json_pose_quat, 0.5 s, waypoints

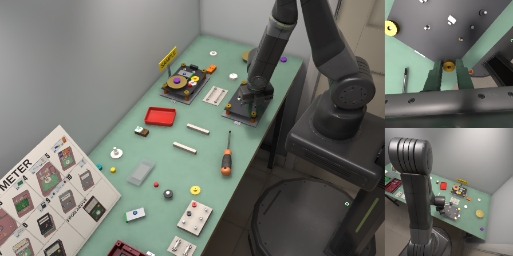R 325 72 54, 0 0 -100, -63 -77 0, 23. Base. Camera -84 888 947, 45 -51 -73, -79 -61 -5
{"arm": {"position": [0.325, 0.072, 0.054], "rotation": [0.000, 0.942, -0.336, 0.000], "gripper": 0.023}, "base": [0.000, 0.000, 0.000]}

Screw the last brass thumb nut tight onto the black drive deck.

{"arm": {"position": [0.325, 0.072, 0.055], "rotation": [0.000, 0.979, 0.203, 0.000]}}
